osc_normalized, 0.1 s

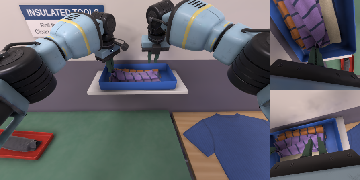R 657 -83 414, 40 0 -92, 1 -100 1, 19. L 651 119 371, 19 1 -98, -82 56 -16, 2. Base. Head 0 36. Camera 107 0 634, 81 0 -58, 0 -100 0

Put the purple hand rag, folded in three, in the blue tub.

[0.000, 0.000, 0.000, 0.000, 0.000, 0.000, 0.66, 0.011, 0.010, 0.013, -0.007, -0.019, 0.023, 1.00, 0.000, 0.000, 0.000, 0.000, 0.000]
